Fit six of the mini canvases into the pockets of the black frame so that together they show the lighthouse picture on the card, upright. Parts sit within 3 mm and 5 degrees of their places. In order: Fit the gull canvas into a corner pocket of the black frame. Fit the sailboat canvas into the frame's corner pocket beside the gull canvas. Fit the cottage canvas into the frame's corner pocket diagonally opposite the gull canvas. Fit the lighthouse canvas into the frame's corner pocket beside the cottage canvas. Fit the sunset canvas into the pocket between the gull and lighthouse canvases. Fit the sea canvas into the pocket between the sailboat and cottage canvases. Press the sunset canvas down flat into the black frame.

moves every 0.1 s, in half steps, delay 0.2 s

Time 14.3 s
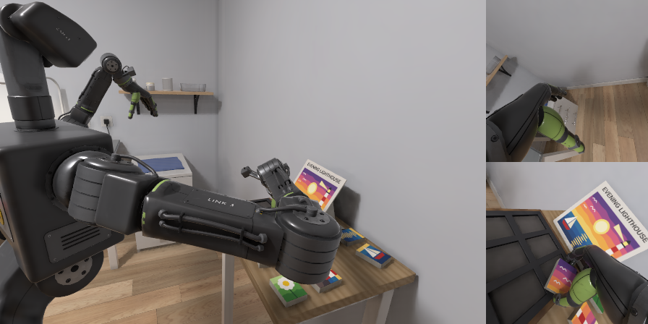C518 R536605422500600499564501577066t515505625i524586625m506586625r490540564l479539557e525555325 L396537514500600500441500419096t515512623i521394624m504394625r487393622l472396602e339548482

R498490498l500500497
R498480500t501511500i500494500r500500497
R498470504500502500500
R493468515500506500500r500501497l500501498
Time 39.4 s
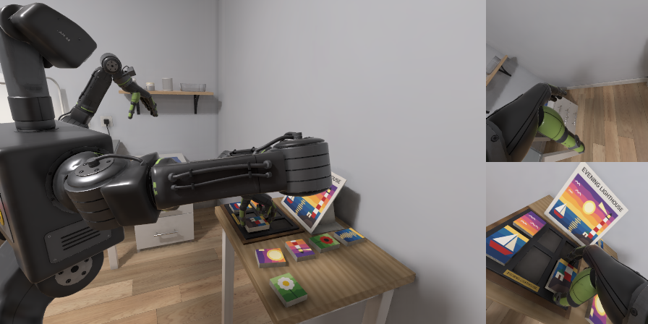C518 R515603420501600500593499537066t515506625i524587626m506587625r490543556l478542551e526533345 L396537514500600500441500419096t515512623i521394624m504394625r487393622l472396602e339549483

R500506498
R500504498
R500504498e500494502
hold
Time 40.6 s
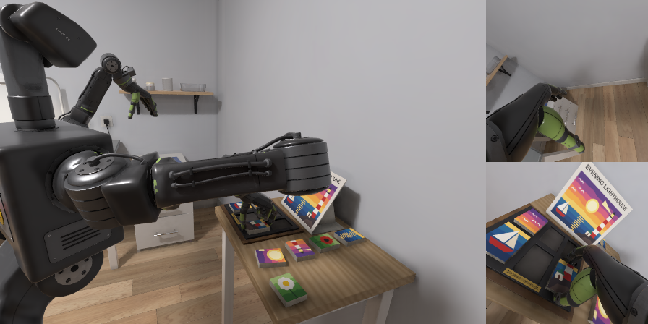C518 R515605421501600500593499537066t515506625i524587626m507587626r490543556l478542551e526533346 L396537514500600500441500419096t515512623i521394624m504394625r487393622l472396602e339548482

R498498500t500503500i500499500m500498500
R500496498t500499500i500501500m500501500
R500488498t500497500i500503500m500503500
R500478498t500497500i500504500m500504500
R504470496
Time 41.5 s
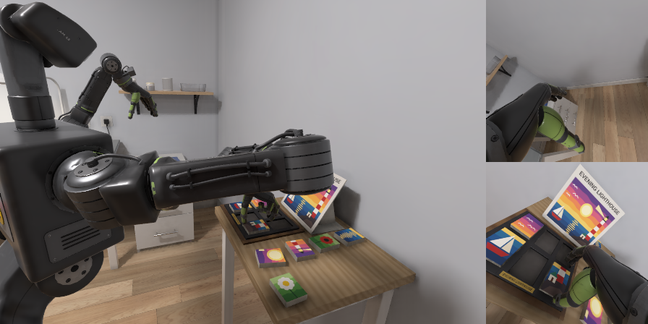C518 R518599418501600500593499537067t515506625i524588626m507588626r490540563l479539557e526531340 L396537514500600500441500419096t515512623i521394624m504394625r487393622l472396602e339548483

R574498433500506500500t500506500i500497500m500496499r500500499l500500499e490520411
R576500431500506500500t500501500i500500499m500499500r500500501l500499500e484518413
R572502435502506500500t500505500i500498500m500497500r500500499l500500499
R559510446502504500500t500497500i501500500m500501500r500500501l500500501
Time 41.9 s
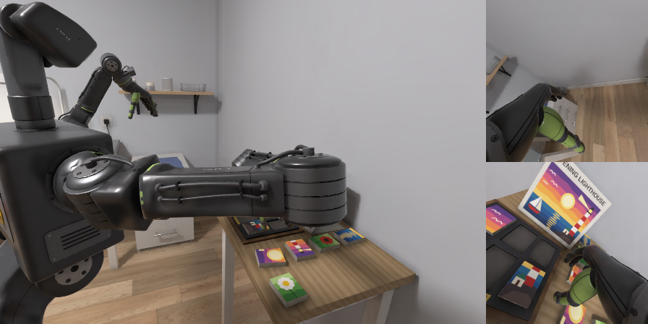C518 R534598405501600499595500533061t515510625i524586625m506585625r490540565l479539559e524535321 L396537513500600500441500419096t515512623i521394624m504394625r487393622l472396602e339549483

R545514460500504500500i500499500
R526512478m500502500
R511506489
Ri500501500
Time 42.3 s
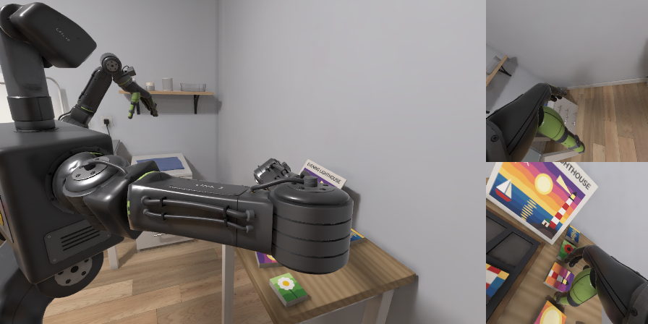C518 R544601396500600500595500530063t515508625i524586625m506586625r490540566l478539559e521540311 L397537513500600500441500419096t515512623i521394624m504394625r487393622l472396602e339549483

hold
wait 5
R498496500
hold
hold
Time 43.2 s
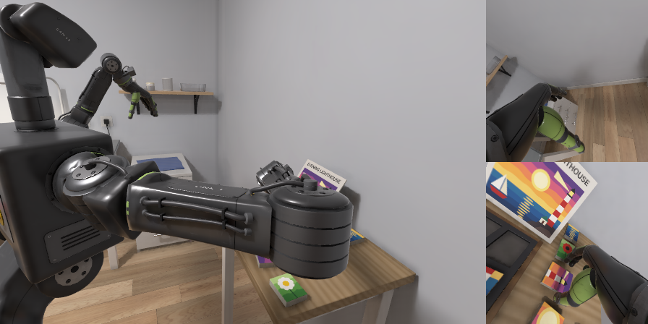C518 R545601396500600500595500530064t515507625i524587625m506586625r490540566l478539559e521540311 L397537514500600500441500419096t515512623i521394624m504394625r487393622l472396602e339549483

hold
R500506500
R500514500500500498500
R500518498
R500520498
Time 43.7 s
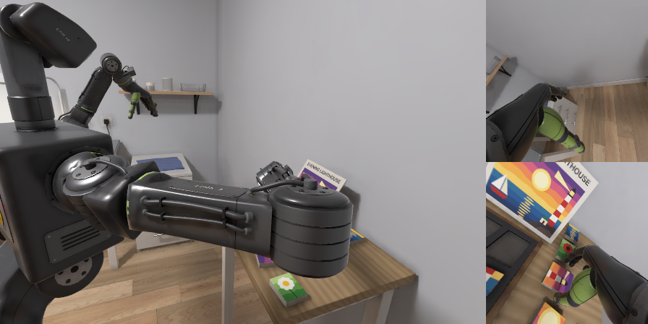C518 R545603396501600500595499530064t515507625i524587625m506586625r490540566l478539559e521540312 L396537514500600500441500419096t515512623i521394624m504394625r487393622l472396602e339549483

R500516498
R498512498t500505500i500494500m500494500
R498506498t500511500i500488500m500488500
R500502498t500511500
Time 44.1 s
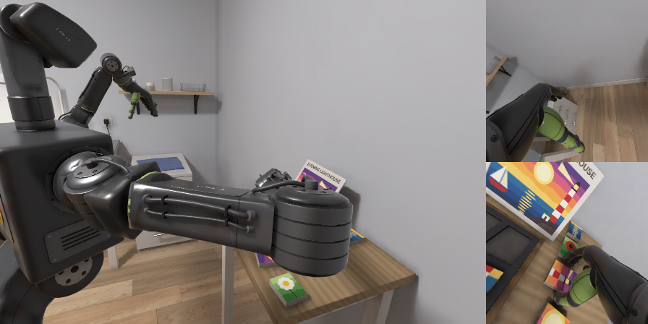C518 R545607396501600499595499530062t515508625i524585625m506585625r490540566l478539559e521541312 L397537514500600500441500419096t515512623i521394624m504394625r487393622l472396602e339549483

Rt500499500i500495500m500495500
Rt500503499i499500500m500500499
Rt500508499i499498500m500498499r500500498l501500498
Rt501514499i500497500m500497499r500500497
Rt501512499i500496499m500495499l501501497
Rt501513499i500493499m500493499r500500497
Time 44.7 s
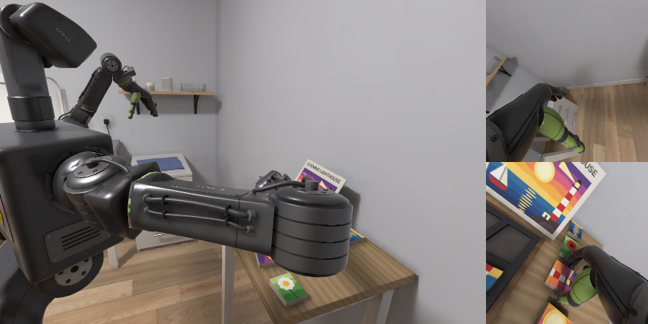C518 R545607396501600499595499530052t515512624i523579626m506579625r490540565l479539558e521541312 L396537514500600500441500419096t515512623i521394624m504394625r487393622l472396602e339549483

Rr500500497l501500498
R498486500r500500497l500500498
R498472500r500500497l500500498
R498460502500498500500
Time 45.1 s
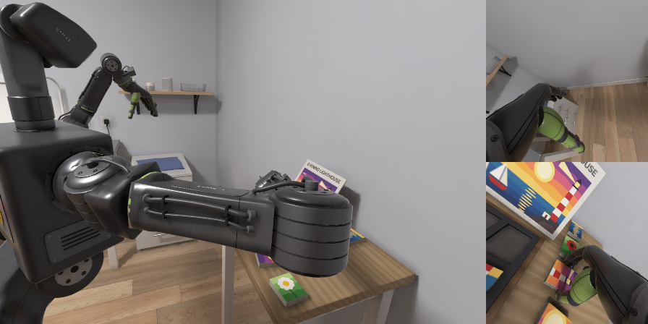C518 R545606396501600499595499530050t515513624i524578625m507578625r490540561l479540555e521541312 L397537514500600500441500419096t515512623i521394624m504394625r487393622l472396602e339549483

R496456504500492500500r500501497l500501498
R493466513500480500500
R492480523500466500500
R491490531500454500500r500501498l500501498e498492496
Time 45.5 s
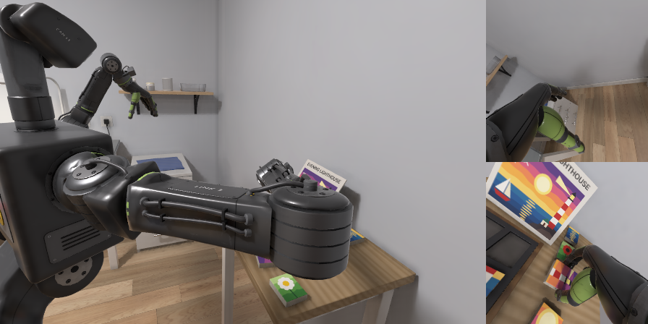C518 R544599397501600499593499537050t515513624i524578625m507578625r490541558l479541553e521540311 L396537514500600500441500419096t515512623i521394624m504394625r487393622l472396602e339549483

R487494535502446500500
R487496537502442500500
R487498537502442500500r499502499
R486498539502442500500
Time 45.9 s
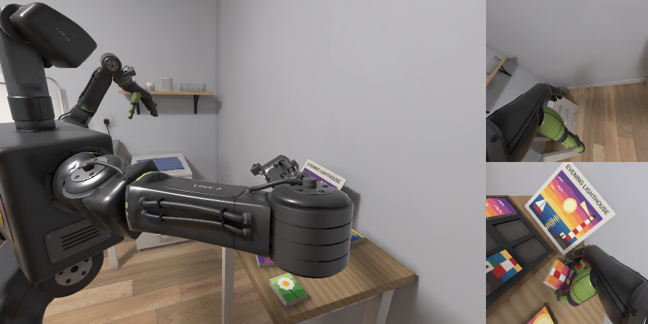C518 R542598405501600499572500570050t515513624i524578625m507578625r490541556l478542551e521539311 L396537514500600500441500419096t515512623i521394624m504394625r487393622l472396602e339549483

R486498539500440500500
R487496537500442500500
R487496537502442500500
R488500539502440500500
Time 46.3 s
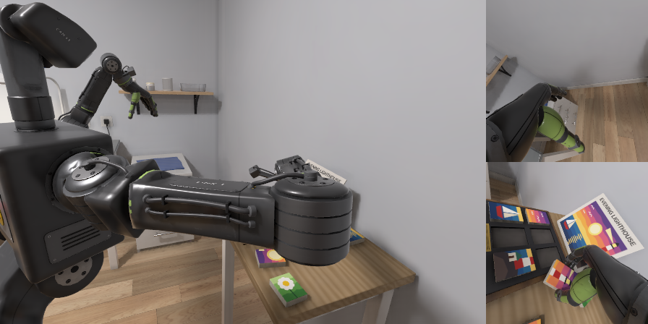C518 R539598414501600499535500594050t515513624i524578625m507578625r490543556l478542551e522538315 L397537514500600500441500419096t515512623i521394624m504394625r487393622l472396602e339549483

R490502539500440500500
R489508535500444500500e513496555
R489512533500448500500
R488514527502456500500
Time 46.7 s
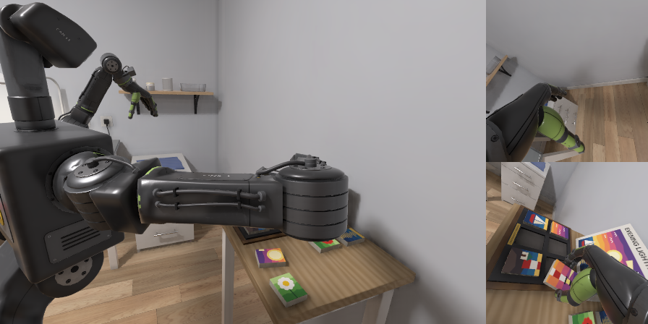C518 R537599422500600499491501600050t515513624i524578625m507578625r490543556l478542551e525537326 L397537514499600500441500419096t515512623i521394624m504394625r487393622l472396602e339548483

R490514519502466500500
R495508511502480498500
R498504504500490498500
hold
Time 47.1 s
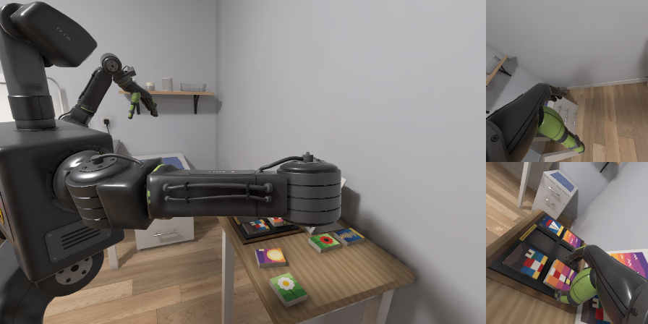C518 R535602428501600500466500594050t515513624i524578625m507578625r490543556l478542551e526539334 L397537514500600500441500419096t515512623i521394624m504394625r487393622l472396602e339548482

hold
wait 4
R498500500
R496504500502498498500
R496508500
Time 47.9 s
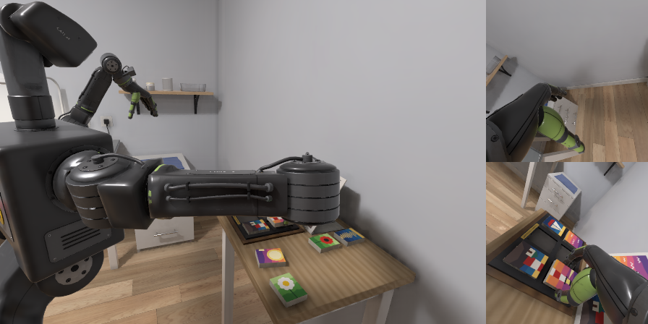C518 R535602428501600500464501593050t515513624i524578625m507578625r490543556l478542551e527539334 L396537514500600500441500419096t515512623i521394624m504394625r487393622l472396602e339548482

R498508498
R500508498500500498500
R500506500
R498504500
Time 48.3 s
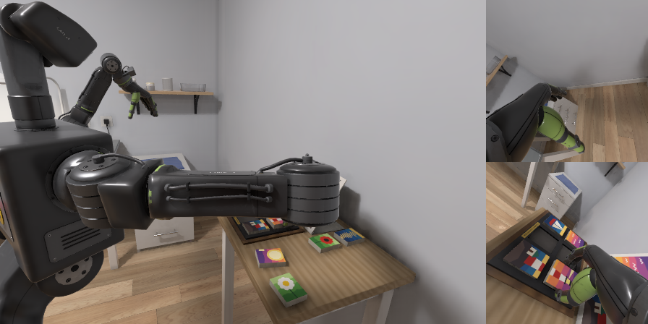C518 R535604428502600500463500593050t515513624i524578625m507578625r490543556l478542551e527540335 L396537514500600500441500419096t515512623i521394624m504394625r487393622l472396602e339548482

R500502498
hold
hold
hold
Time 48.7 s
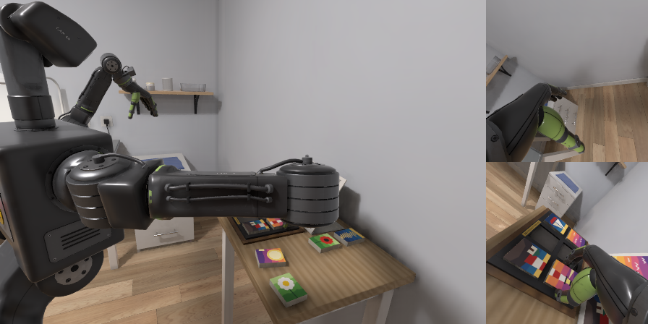C518 R535606428503600500463501593050t515513625i524578625m507578625r490543556l478542551e527540335 L396537514500600500441500419096t515512623i521394624m504394625r487393622l472396602e339548482

Rt501509499i499496500m499495499
R498494500t500503500i500498500m500498500
R498486500t500499500i500501500m500501500
R498476498t500497500i500503500m500503500
R497468494500496500500t500495500i500505500m500505500
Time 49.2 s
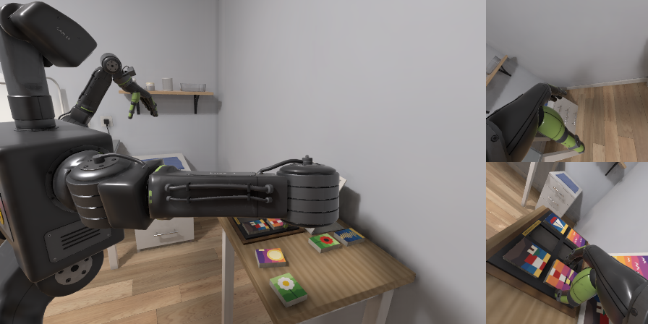C518 R535605428502600500463501593052t515512625i524579625m506579626r490543556l478542551e527540335 L396537514500600500441500419096t515512623i521394624m504394625r487393622l472396602e339548482

R497466488500490500500t500499500i500501500m500501500
R494472474500478500500t500493500i500508500m500508500r500499502l500499501
R488482459500462502500t500491500i500511500m500512500r500498506l501498505e499500488
R483494443498448502500r500499504l500499504e499504488
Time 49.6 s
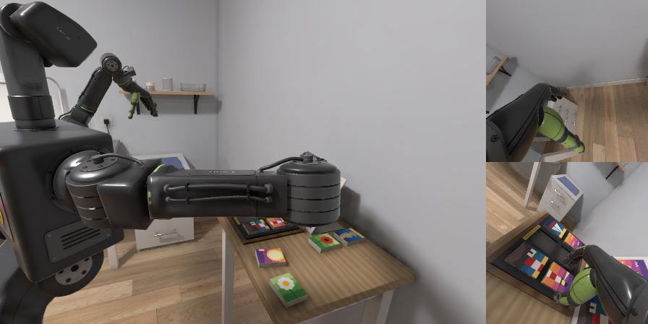C518 R534599426503600500458501591059t515508625i524582625m506582626r490543556l478542551e526539332 L396537514500600500441500419096t515512623i521394624m504394625r487393622l472396602e339548482

R480496434498440500500r501497504l501498504e499506486
R478498430498436500500r501498504l501498503e499506488
R477498428498434502500l501499503e499504492
R479500428498434502500r500500502e499504492
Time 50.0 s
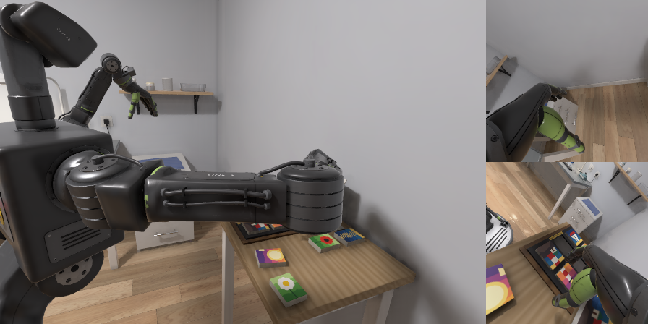C518 R531597414502600500426501567079t515500625i524593625m506594626r490540561l478539556e526540329 L396537514500600500441500419096t515512623i521394624m504394625r487393622l472396602e339548482

R479500428498434500500r499500502l500500501e499502494
R478504430498436500500l500500501e499500494
R480508436498440500500r500501501l500500501
R483512447498450500500r500501501
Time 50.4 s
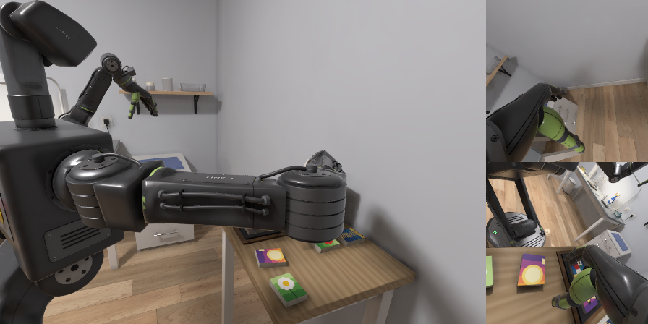C518 R526598398501600500403501523079t515499625i524593625m506594626r490539565l479538558e525540326 L397537514500600500441500419096t515512623i521394624m504394625r487393622l472396602e339548482

R486514459498462500500
R492508475498478500500
R495504488498490500500
R497500494
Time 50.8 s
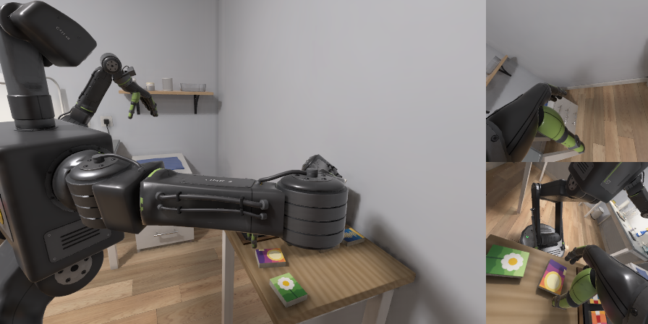C518 R523600388501600500401501490079t515499625i524593625m506594626r490540566l479539559e525541324 L396537514500600500441500419096t515512623i521394624m504394625r487393622l472396602e339548482

hold
hold
hold
hold
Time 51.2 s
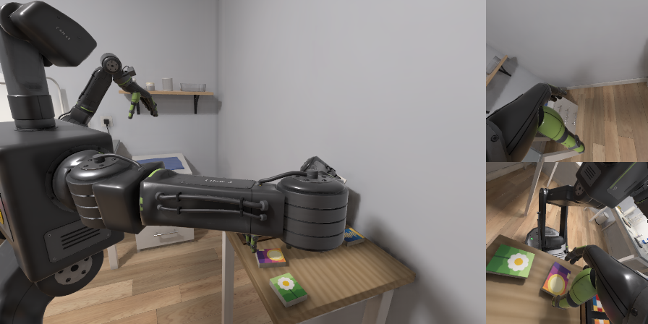C518 R523601387501600499401501487079t515499625i524593625m506594626r490540566l479539559e525541324 L397537514500600500441500419096t515512623i521394624m504394625r487393622l472396602e339548482

R498508498500498500500
R500516498502498500500
R500520498
R500522498
R498520498
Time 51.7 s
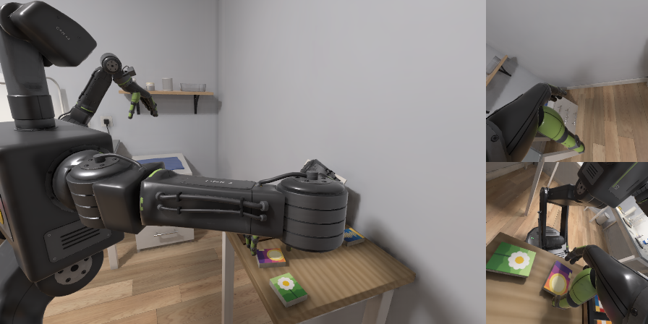C518 R523604387501600500401501486079t515499625i524593625m506594626r490540566l479539559e525542324 L397537514500600500441500419096t515512623i521394624m504394625r487393622l472396602e339548482

R498514500t500505500i500494500m500495500
R500508500t500511500i500488500m500488500
Rt500511500
R498500498t500503500i499500500m500499500
